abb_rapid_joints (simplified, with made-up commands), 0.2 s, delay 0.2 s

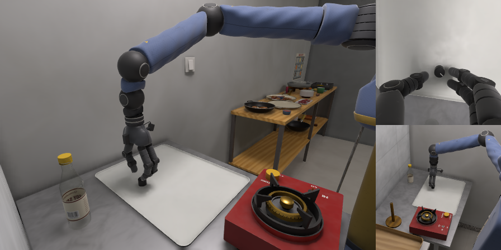R joints 101 49 -125 78 -66 12 7, 842 -535 60, -1 0 -100, -39 92 0, 43, tips 0 -34 177, 15 32 178, -15 32 178. Torso joints 617. Base. Camera 1019 71 446, -50 -80 -33, -85 53 -1
MoveAbsJ [101.1,49.1,-124.9,78.2,-65.9,12.2,6.6], v10, fine, tool0;
g_MoveTo 43.1;
Set_thumb [0.0,-33.6,176.8];
Set_index [15.2,32.0,177.8];
Set_middle [-15.2,32.1,177.6];
Set_torso [617.0];
Set_base [0.0,0.0,0.0];

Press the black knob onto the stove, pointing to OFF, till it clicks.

MoveAbsJ [99.8,48.9,-124.7,77.6,-64.9,11.7,6.6], v80, fine, tool0;
g_MoveTo 43.0;
Set_thumb [0.0,-33.3,176.8];
Set_index [15.2,31.8,178.1];
Set_middle [-15.2,32.0,177.6];
Set_base [0.0,0.1,0.0];
